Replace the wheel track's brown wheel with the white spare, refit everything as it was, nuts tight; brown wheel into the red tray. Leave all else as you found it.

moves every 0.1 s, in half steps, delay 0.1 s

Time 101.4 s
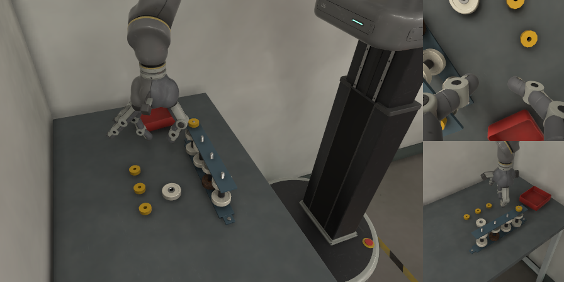C539 R469626417499600500403500523039t500468676i530620661m500530678r470623658e519472427

R554464531501602498500i500504496r500502498
R554468531501602498500i500504496
R552474530501600498500
R547488527500588500500
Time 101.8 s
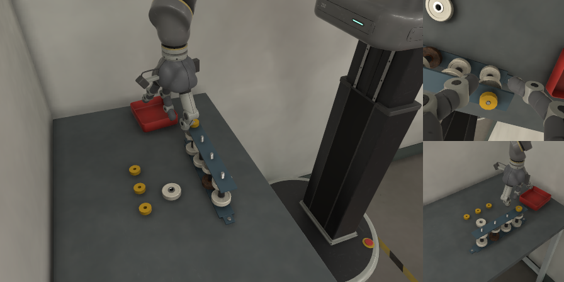C539 R483617425500600500458500591039t500468676i530621660m500530678r470623659e530460422

R538502523500572500500
R523522513501544498500
R508536506501518498500r500503497
R502532501i500505496
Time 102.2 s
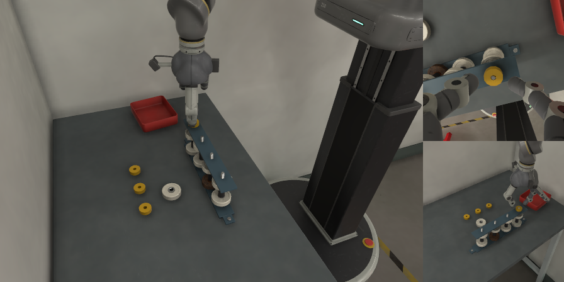C539 R490620429500600500503500600039t500468676i530621660m500530678r470623659e529461420

R500520500
R500510500
Ri500501499
hold
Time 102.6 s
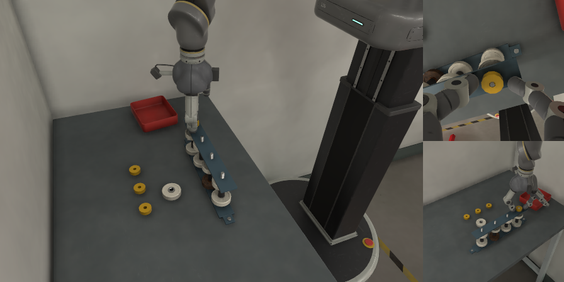C539 R490623429500600500503500600038t500468676i530625656m500529678r470622659e528463420

hold
Rt500508500m500492500r500502498
Rt500505499i500499501m500492498
Rt500517495i500495504m500473490r500499501
Rt500529488i500493506m500458478r500496503
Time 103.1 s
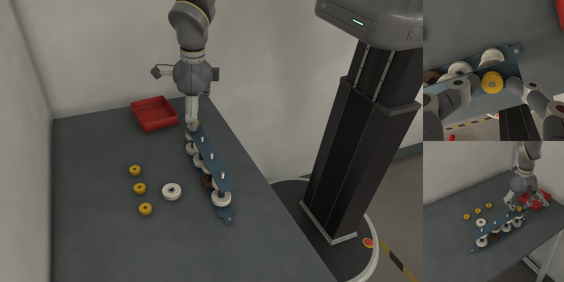C539 R490623429500600500503500600028t500472675i530625657m500523677r470622660e528463420

Rt500531486i500493506m500456475r500493506
Ri500492506m500457476r500491507
R500500500500494500500i500492506r500492506
R500500500500482500500i500492506r500493505
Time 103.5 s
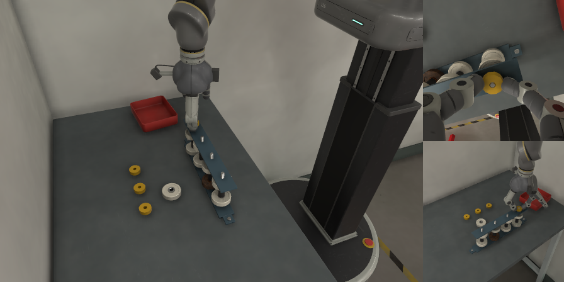C539 R490623429500600500502500600021t500476674i530616664m500520676r470614666e527463421

R500500500500472500500t500529487i500492505r500495504
R500500500502468501500i500492505r500495503
R500500500502462501500i500492505r500497502
R500500500500458500500i500492505r500499500
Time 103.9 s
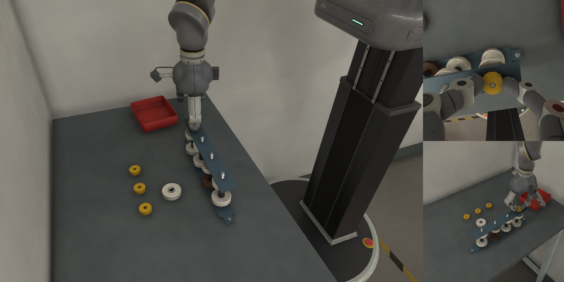C539 R490623429500600500482500598021t500476674i530606671m500520676r470606672e527463423

R500500500500456500500
R500500500500454500500
R499500502500448500500
R499500502500444500500
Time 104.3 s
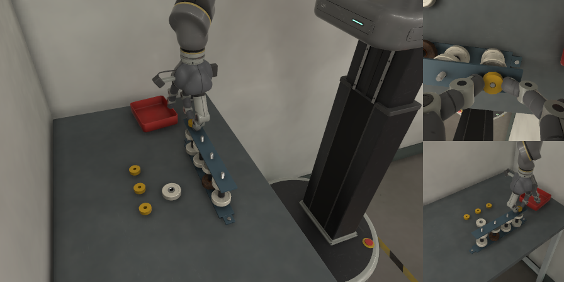C539 R489623429500600500454500589021t500476674i530600675m500520676r470602674e526462426

R500500500500444500500
R500500500500448500500
R499500502500462500500
R499500502500482500500
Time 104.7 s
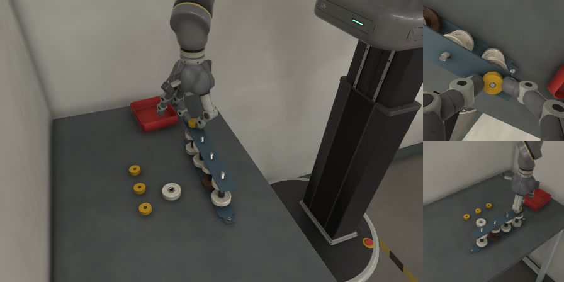C539 R489623429500600500419500559021t500476674i530599675m500520676r470601674e524462431

hold
hold
R499498502500480500500t500525490m500463482
R500496500500454500500t500520493m500471487
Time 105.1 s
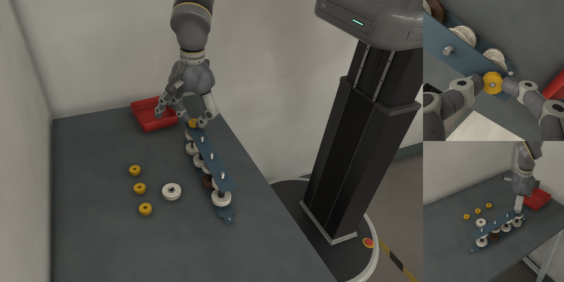C539 R489623429500600500415500553021t500476674i530599675m500520676r470601674e524462432

R500496500500428500500t500516495m500475490
R500496500500406500500t500515495m500478491
R500498500500398500500t500513496m500480493
R500498500500398500500t500512496m500482493
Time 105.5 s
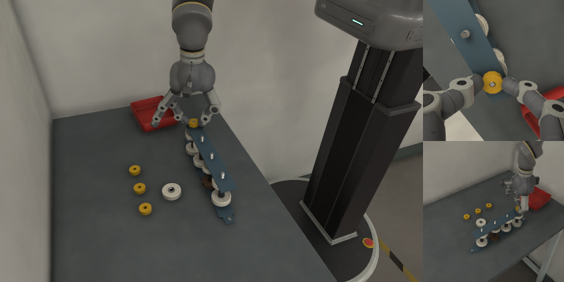C539 R489623429500600500400500495022t500475675i530599675m500520677r470601674e522461438

R500498500500398500500t500511496m500483493
R500498500500398500500m500484494
R500498500501398498500t500510496m500485494
R502498501500398500500t500510497
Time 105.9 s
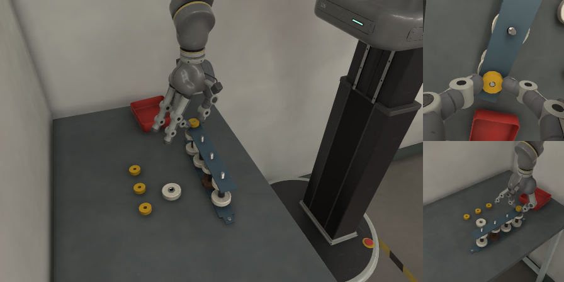C539 R490623428500600500434500425023t500475675i530599675m500520677r470601674e521461444

R501498503500398500500
R501498503500398500500
R499498502500398500500t500509497m500485495
R500498500500398500500
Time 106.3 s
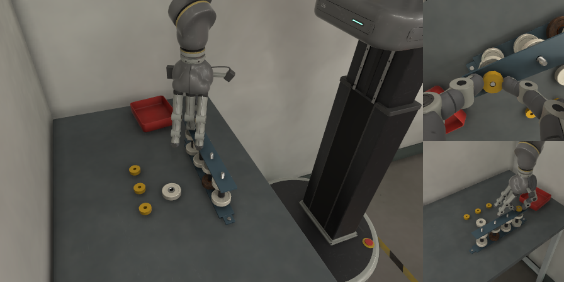C539 R490623428500600500508500400023t500475675i530599675m500521677r470601674e519462452

R499498502500398500500
R499498502500398500500
R500498500500398500500
R500498500500398500500
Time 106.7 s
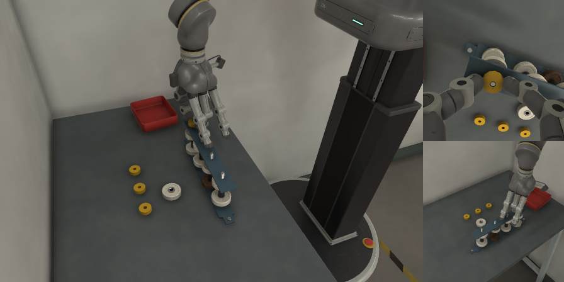C539 R490623429500600500577500436023t500475675i530599675m500521677r470601674e517464461

R499498502500398500500
R499500502500398500500
R499500502500398500500
R499498502500402500500
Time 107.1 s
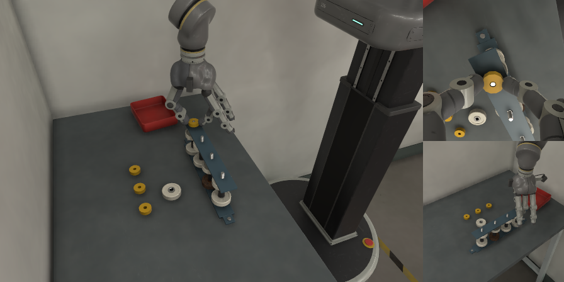C539 R490623429500600500600500510023t500475675i530599675m500521677r470601674e516467469

R500498500500420500500
R500500500500442500500
R500498500499470502500
R500498500499492502500
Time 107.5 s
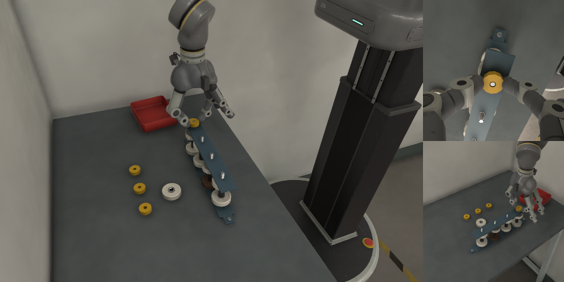C539 R490623429500600501581499558023t500475675i530599675m500521677r470601674e516468472

hold
hold
R500498500t500504499m500492498r500503498
R500496500t500499500m500499500r500501500
Rt500498500m500501500
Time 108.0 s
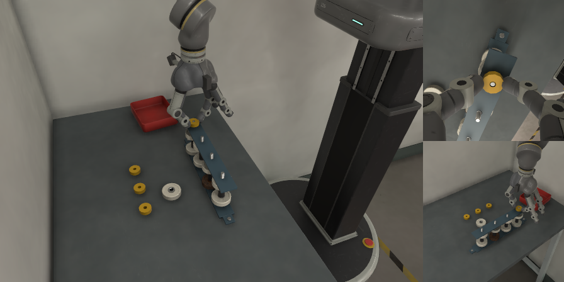C539 R490623429500600500579500561024t500475675i530599675m500521677r470601675e516468472

R500498500500504500500t500497500m500503500
R500500500500522500500t500496500m500503500
R500500500500546500500i500502499m500504500r500501499
R501500498500574500500t500498500i500510494m500504500r500509494
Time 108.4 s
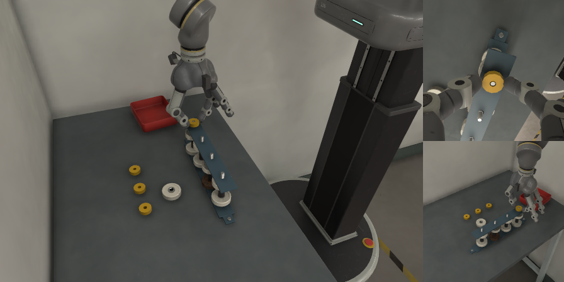C539 R490622429500600500586500551030t500471675i530599675m500524678r470602674e516467470

R503500499500594500500t500499500i500517489r500513491
R500500500500600500500t500499500i500518488m500502500r500514491
R500500500500602500500i500513491r500513490e503492478
R500500500500604500500i500510492m500501500r500511491
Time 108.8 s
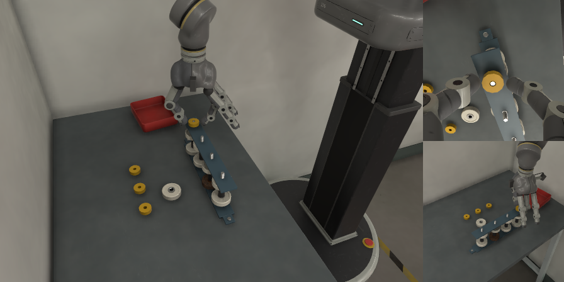C539 R490622429500600500598500482035t500470675i530616664m500528678r470614666e517465464

R500500500500606500500r500508493
R499500497500606500500i500505496
R498500499500606500500r500503498
R500500500500608500500
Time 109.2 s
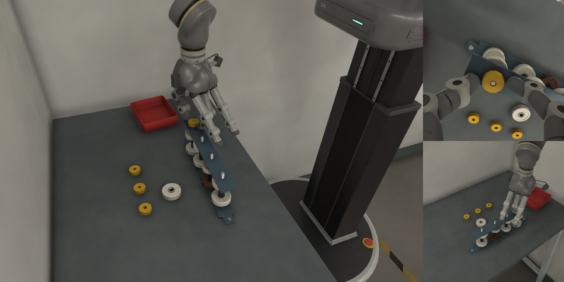C539 R490622428500600500554500416036t500469676i530623658m500529678r470623658e518463457

R500500500500608500500i500502498
R500500500500606500500
R500498500500606500500
R499498502500606500500
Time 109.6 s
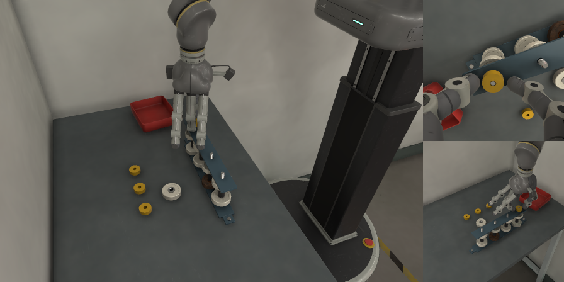C539 R490623429500600500473500404036t500469676i530623659m500529678r470625657e520461448

R499500502500606500500
R500502500500606500500
R500500500500606500500
R502500501500606500500
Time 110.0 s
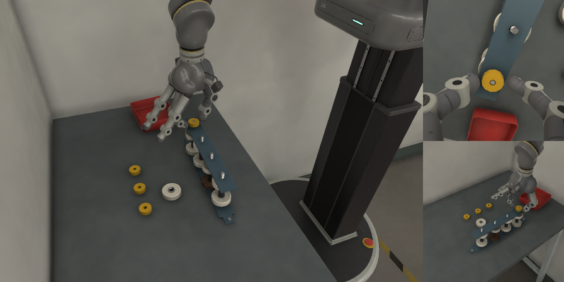C539 R489623429500600500411500455036t500469676i530623659m500529678r470625657e522461441

R502500501500606500500i500503497
R500500500500606500500
R500500500500606500500
R502500501500604500500
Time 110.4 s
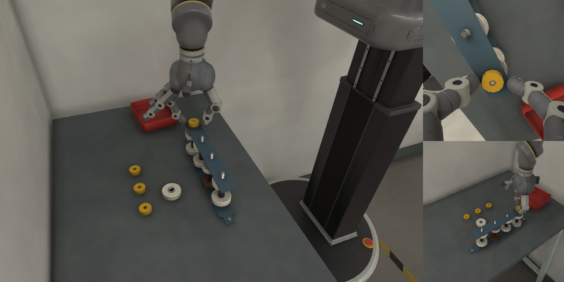C539 R489622429500600500407500536036t500469676i530623659m500529678r470625657e524461434

R502500501500606500500
R502500501500606500500
R500500500502606501500
R500500500502606501500
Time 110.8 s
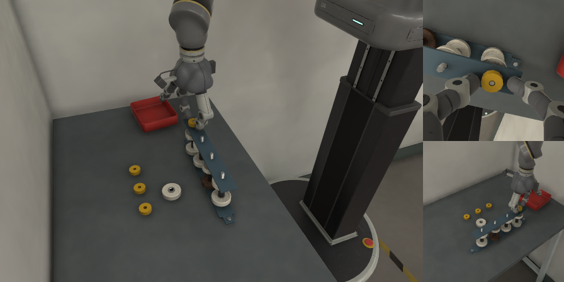C539 R490623429500600500463500593036t500469676i530622659m500529678r470625657e526462425

R501500498500606500500
R501500498500606500500
R500500500500606500500
R503502499500606500500
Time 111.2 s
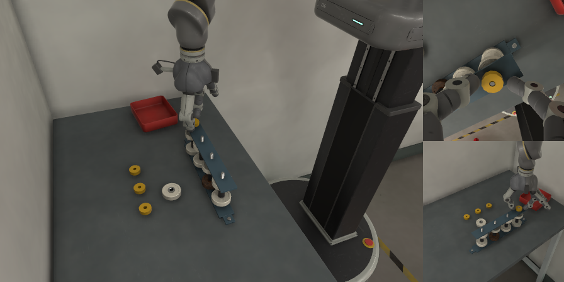C539 R490623429500600500544500590036t500469676i530622659m500529678r470625657e530464415

R501500498502604501500
R500500500502604501500
R500500500500604500500
R500502500500588500500
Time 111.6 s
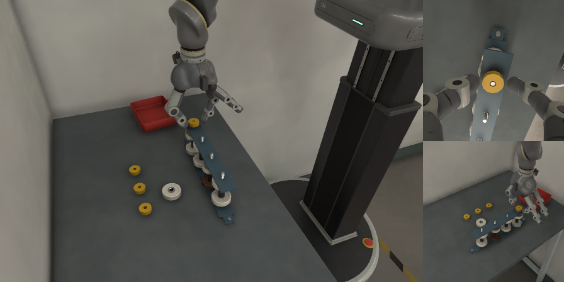C539 R490623429500600500596500529036t500469676i530622659m500529678r470625657e535469403

R500500500500566500500
R500500500500536500500
hold
hold
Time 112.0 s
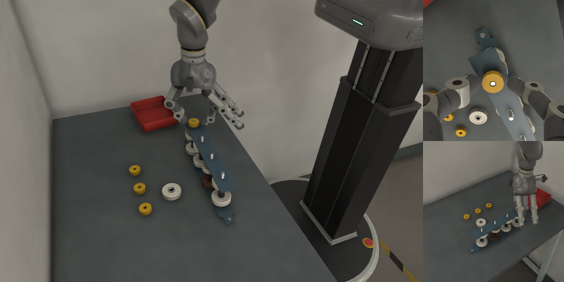C539 R490623429500600500599500487036t500469676i530622659m500529678r470625657e537472399

Rt500502500i500502498m500498500
R502500501500500500500t500504500m500495500
hold
R500500500t500504500m500495500
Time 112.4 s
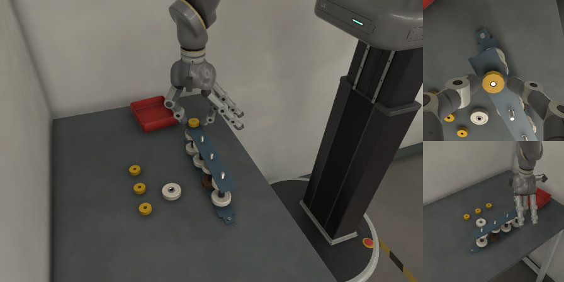C539 R490623429500600500599500487032t500471675i530622660m500526678r470625657e537472399

Rt500504500m500495500
Rt500504500
Rt500501500m500499500
Rt500504498i500501499m500492497r500497503
Rt500508497i500497502m500486494r500493506
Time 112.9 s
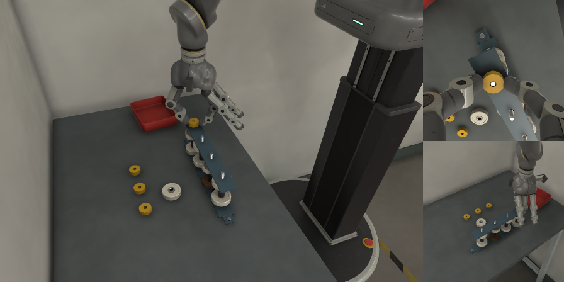C539 R490623429500600500599500487025t500474676i530621660m500522678r470624657e537472399

Rt500510496i500494505m500483493r500493506
R500500500500498500500t500510497i500493506m500484494r500492506
R500498500500482500500t500510497i500494504r500492506
R500498500500458500500i500495503r500492506
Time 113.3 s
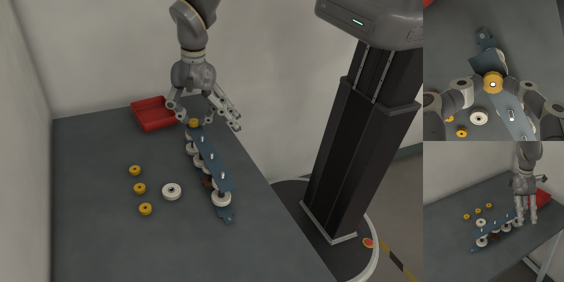C539 R490623429500600500600500493023t500475675i530612667m500521677r470615665e537471400

R502498501500430500500i500496503r500492505
R502498501500406500500i500493504r500492505
R499500502500396500500r500492505e477474552
R499498502500394500500i500497502r500492505
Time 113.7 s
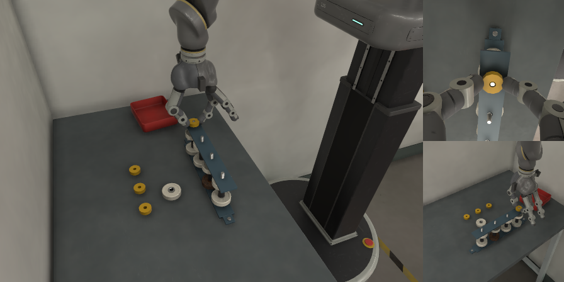C539 R490623429500600500583500556023t500475675i530604672m500521677r470606671e533467408

R499498502500392500500i500496502r500493504
R500500500500392500500
R500498500500394500500i500498501
R500498500500394500500i500498501r500498501
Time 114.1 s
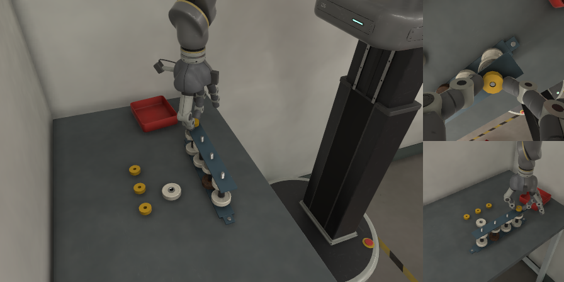C539 R490623429500600500514500599023t500475675i530601674m500521677r470599675e528463419

R499500502501394498500
R499498502501394498500
R500498500500394500500
R500498500498394499500
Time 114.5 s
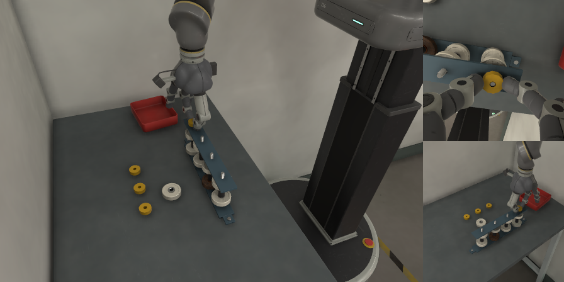C539 R489623429500600501445499583023t500475675i530600674m500521677r470598675e526462425

R500498500498394499500
R500500500500394500500
R500498500500394500500
R500498500500392500500
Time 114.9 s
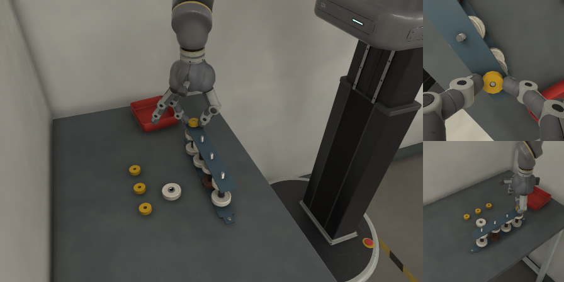C539 R489623429500600500400500505023t500475675i530600674m500521677r470598675e523461436

R500500500500394500500
R502498501500394500500
R502498501500394500500
R500500500500394500500i500498500r500499500
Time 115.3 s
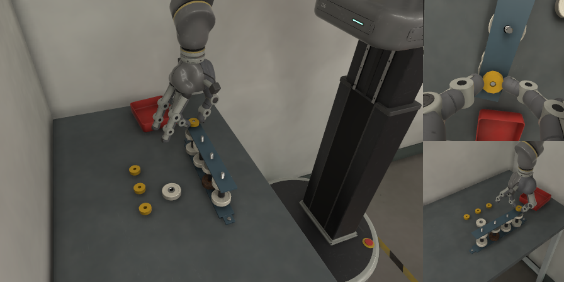C539 R490623429500600500422500437023t500475675i530600674m500521677r470598675e522461441

R500498500501394498500
R502498501501394498500i500498501r500499500
R502500501500392500500i500497501r500498501
R502498501500392500500
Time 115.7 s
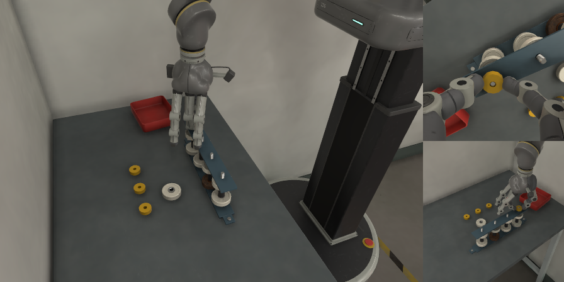C539 R490623429500600500504500400023t500475675i530597675m500521677r470597676e519462451

R502498501500394500500
R500500500498394499500
R502498501498394499500
R502498501500394500500
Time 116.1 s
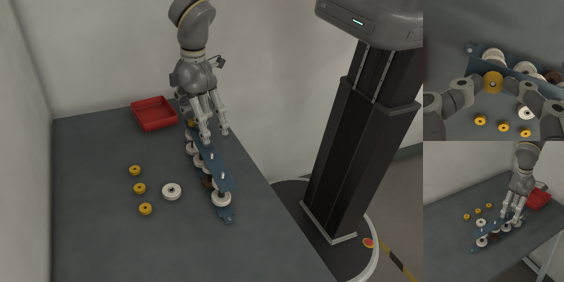C539 R490622429500600500577500436023t500475675i530595676m500521677r470595676e517464460

R502500501500396500500
R502498501500398500500
R501498503500398500500
R502500501500398500500e494520549
